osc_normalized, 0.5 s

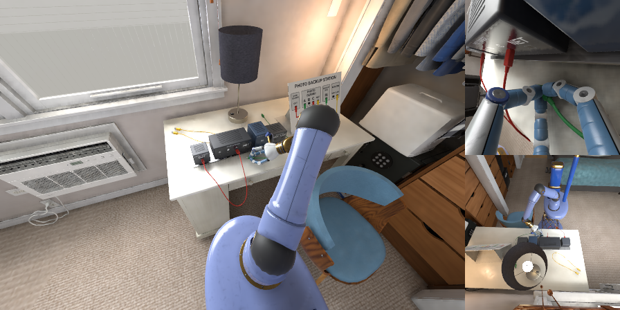R 495 -150 21, 39 71 -58, -28 -51 -81, 2, tips 0 -8 142, 9 3 143, -10 3 143. Base. Camera 15 125 655, 63 -22 -75, -33 -95 0

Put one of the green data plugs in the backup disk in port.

[0.005, -0.050, 0.119, -0.329, 0.232, -0.113, 1.00, 0.000, 0.000, 0.000, 0.000, 0.000, 0.000, 0.000, 0.000, 0.000, 0.000, 0.000, 0.000]
